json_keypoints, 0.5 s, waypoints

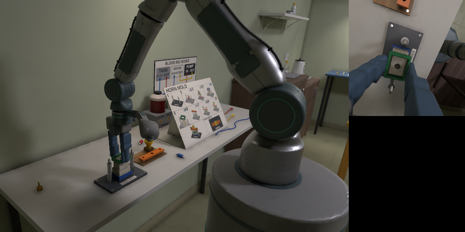R 455 203 92, -7 -1 -100, -97 -24 7, 40. Base. Camera -284 595 542, 73 -60 -33, -62 -78 5
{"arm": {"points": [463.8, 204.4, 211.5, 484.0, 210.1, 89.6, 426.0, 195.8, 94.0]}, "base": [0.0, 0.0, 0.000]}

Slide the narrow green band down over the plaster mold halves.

{"arm": {"points": [464.3, 204.4, 196.5, 479.7, 208.9, 74.9, 430.3, 196.8, 78.9]}, "base": [0.0, 0.2, 0.000]}
